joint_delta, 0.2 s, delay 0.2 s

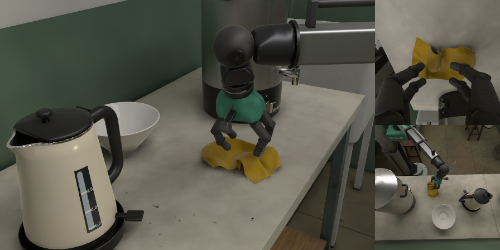R joints 55 160 160 -18 -99 25, 420 -669 63, -34 -5 -94, 14 -99 0, 49, tips 19 -33 146, 18 33 146, -18 33 147, -18 -33 147. Torso joints 764. Camera 1111 -345 479, -74 -51 -44, -55 83 -3

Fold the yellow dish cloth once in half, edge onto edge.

R500500500500500500501t500500500i500500500m500500500r500500500 T475
